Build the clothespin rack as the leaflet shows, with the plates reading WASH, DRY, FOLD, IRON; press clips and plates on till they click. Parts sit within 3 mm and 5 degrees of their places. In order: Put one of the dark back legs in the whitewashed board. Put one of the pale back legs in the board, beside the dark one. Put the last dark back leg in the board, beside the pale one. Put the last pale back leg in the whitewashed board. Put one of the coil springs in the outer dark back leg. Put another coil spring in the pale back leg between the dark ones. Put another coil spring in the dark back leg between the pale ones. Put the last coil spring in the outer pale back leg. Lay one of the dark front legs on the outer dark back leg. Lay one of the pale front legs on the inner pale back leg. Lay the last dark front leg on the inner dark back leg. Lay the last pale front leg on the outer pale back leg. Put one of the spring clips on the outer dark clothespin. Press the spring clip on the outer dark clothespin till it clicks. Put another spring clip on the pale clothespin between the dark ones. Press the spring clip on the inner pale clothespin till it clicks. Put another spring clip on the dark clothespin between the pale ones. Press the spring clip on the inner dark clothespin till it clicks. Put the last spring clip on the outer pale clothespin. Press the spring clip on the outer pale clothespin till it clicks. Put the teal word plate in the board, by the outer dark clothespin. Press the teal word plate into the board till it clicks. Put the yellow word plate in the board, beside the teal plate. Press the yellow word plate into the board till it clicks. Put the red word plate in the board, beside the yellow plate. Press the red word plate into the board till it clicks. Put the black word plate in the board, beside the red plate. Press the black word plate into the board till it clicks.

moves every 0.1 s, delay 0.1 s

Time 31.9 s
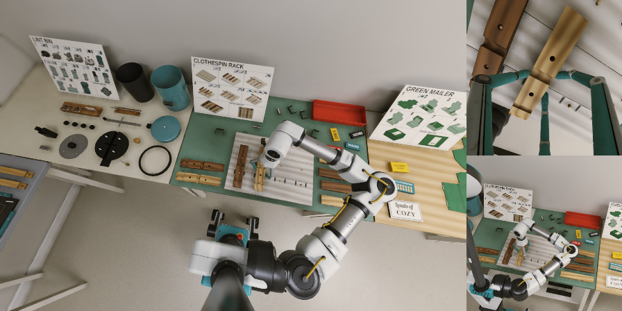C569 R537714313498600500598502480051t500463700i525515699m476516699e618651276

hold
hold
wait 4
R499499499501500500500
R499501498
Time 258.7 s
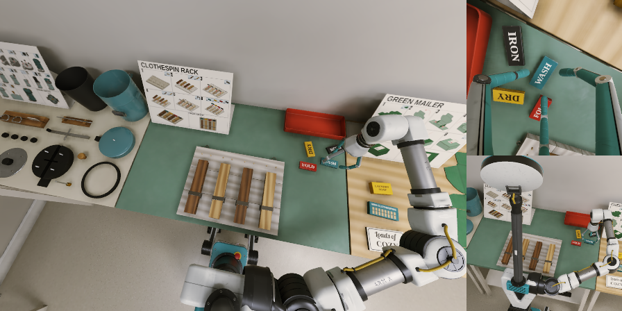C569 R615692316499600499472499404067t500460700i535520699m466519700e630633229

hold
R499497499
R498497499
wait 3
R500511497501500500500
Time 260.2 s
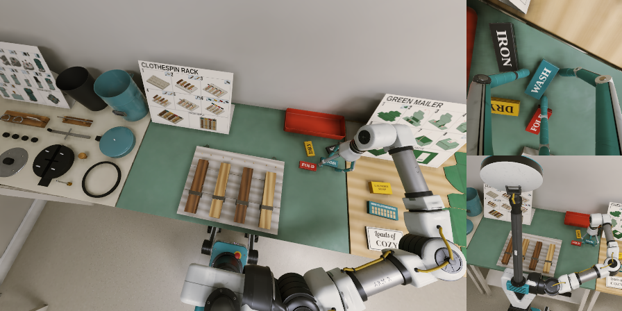C569 R615702316500600500471501404067t500460700i535520699m466519700e631637227

hold
Rt500506499i496498500m505498499
hold
Rt500505500i496498500m505498500
Rt500504500i496498500m503498500
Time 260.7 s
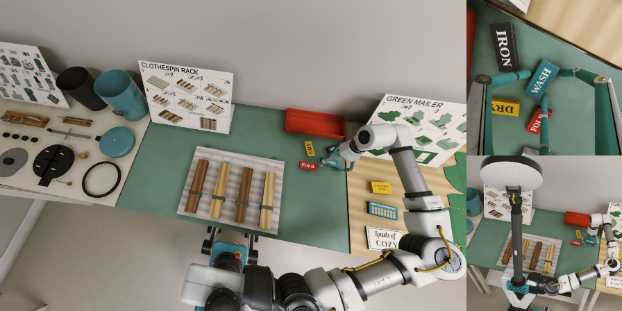C569 R615702315500600500471501404059t500465699i532519699m469518699e631637227

Rt500504500i496497500m503498500
Rt500505500i496497500m504497500
Rt500505500i496497500
Rt500499500i496497500m499500500
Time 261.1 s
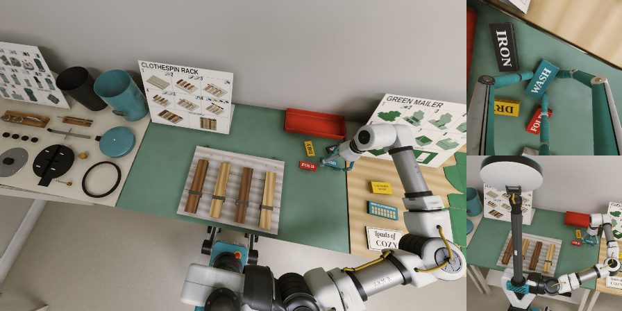C569 R615702315500600501471501404050t500469700i527516700m473516699e631637227

Ri496497500
Ri500499500
Rt500506499i496497499m506496499
Rt500511498i491494497m512493498
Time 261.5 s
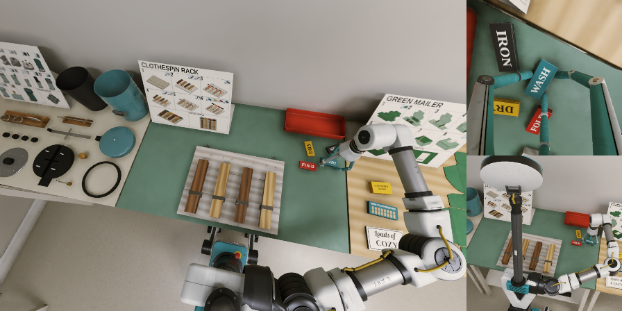C569 R615702315500600501471501404049t500468700i525515700m472516699e631637227

Rt500514497i486492496m515491496
Ri489491496m510492497
Rt500515497i494490498m504492499
Rt500514497i499490499m500492500
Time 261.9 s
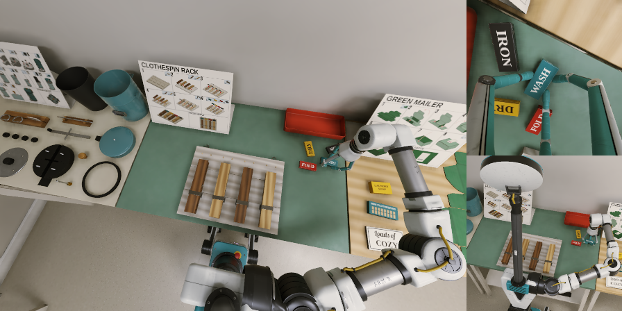C569 R615702315500600500471501404035t500470699i516514697m484514697e631637227

Ri500489499m500491499
hold
hold
R498483499i500488498m499490499
R495467500
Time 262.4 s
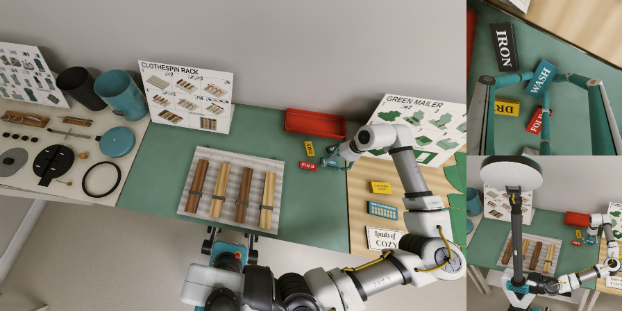C569 R615702315500600500471501404036t500470699i517513698m483514698e631637227

R479454501m498490499
R460454502
R438467503500499500500
R424481504i501489499m498490499e486486527
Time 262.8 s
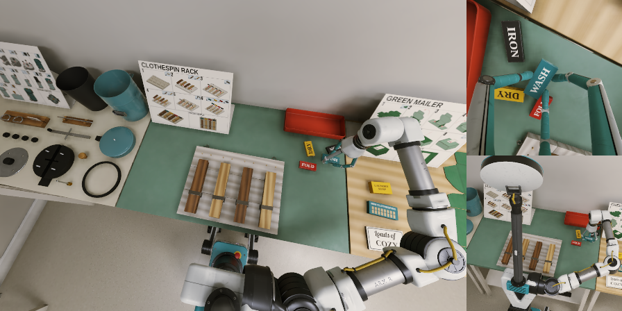C569 R610691316500600501471501404036t500469700i517513698m482513698e630633229

R416492504500498500500i493493498m507494498e483488532
R413497504e480488535
R412498504e477488537
R412499503500499500500i495491498m504492498
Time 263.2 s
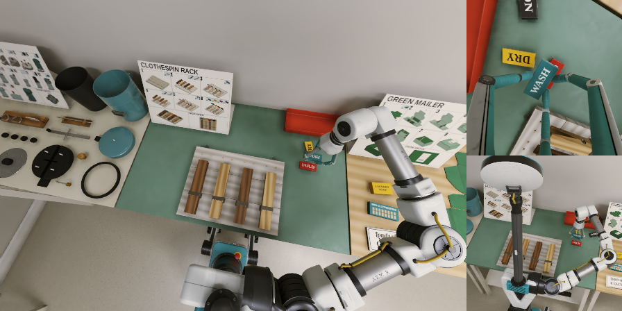C569 R582686317501600501473501404035t500470699i515514698m484514698e623626241

R412499504500498501500
R412499504
R412498504501498501500
R412499504t500513497i495490497m504491498e456489544
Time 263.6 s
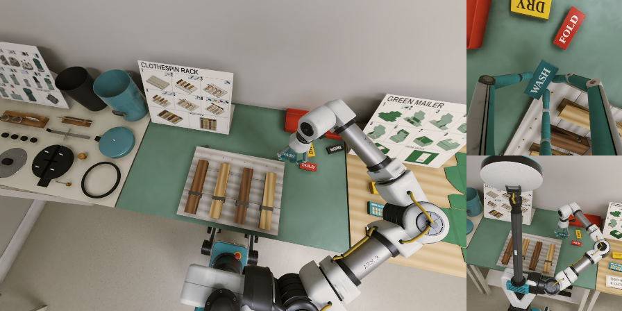C569 R554686319501600501474501403035t500470699i516514698m484514698e612623256

R412499504e451490544
R412499504500499500500e446488542
R412498504
R412499504501498500500
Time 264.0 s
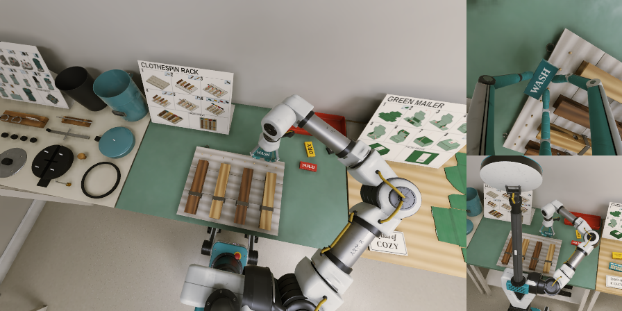C569 R526686321501600501475501403035t500470699i515514698m484513698e594618270

R412499504i497490498m503490498
R413499504
R413499504501499501500
R413499504501498501500
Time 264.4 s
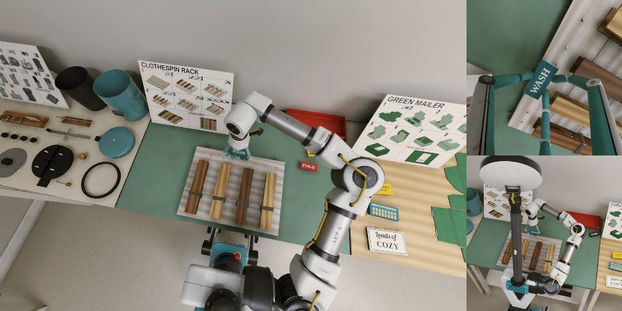C569 R502686323501600502477502403035t500469699i515513698m484513698e579617279

R417502504
R426505503
R446514502
R467520501
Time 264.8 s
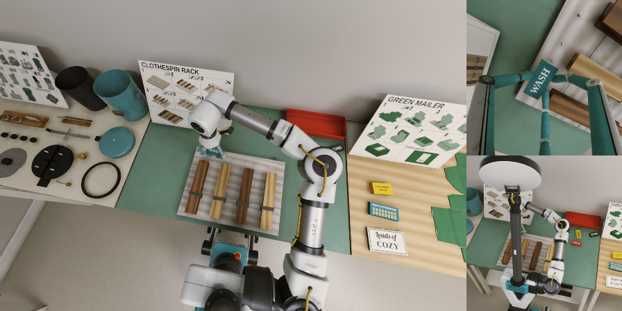C569 R476687325501600502478502402035t500469699i515513698m483513698e556617286

R485517500
hold
R498502499
Rt500514497i498489498m503491498
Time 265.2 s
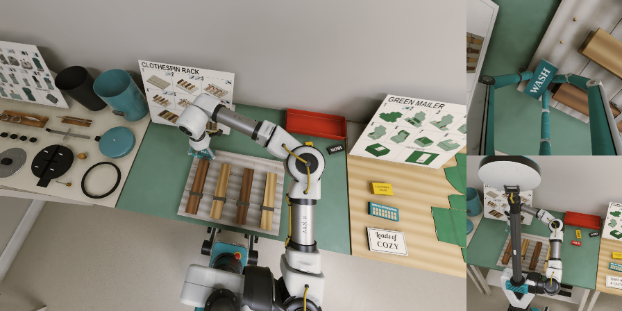C569 R468692325501600502478502402035t500469699i515513698m484513698e549620287

hold
hold
hold
hold
R499500499
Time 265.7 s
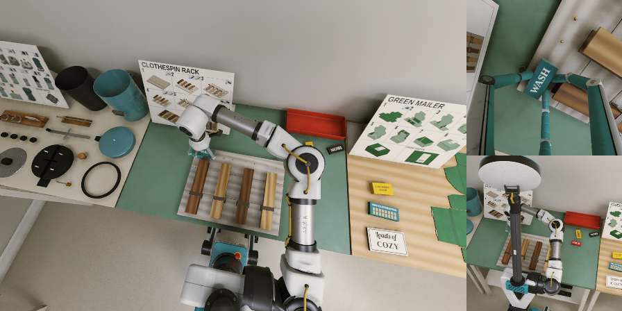C569 R467692325500600503479503402035t500469700i516513698m484513698e549620287

hold
hold
R499501499500499499500
R499502497501498499500
R498504497
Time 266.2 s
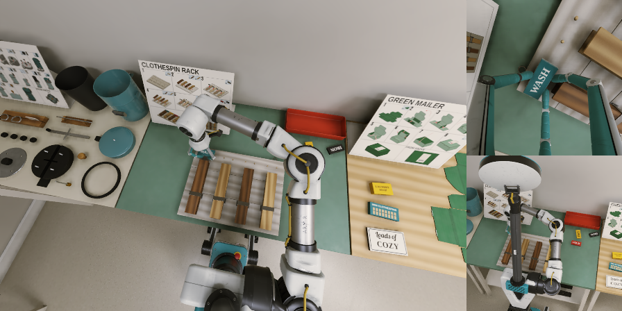C569 R467693325501600503479503402035t500469700i516513698m484513698e549620287

R498505497m502491498
R499505498e499502501
R499505499e499502501
R499505499e499502501
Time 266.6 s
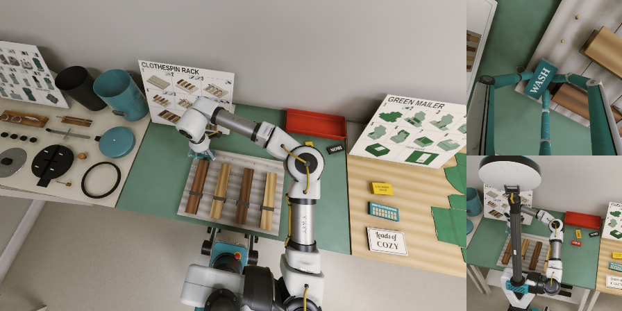C569 R467694324501600503480504402035t500469700i516513698m484513698e549620288

R499505499
R499505499
R499505499i494493498m505494498
R499505499
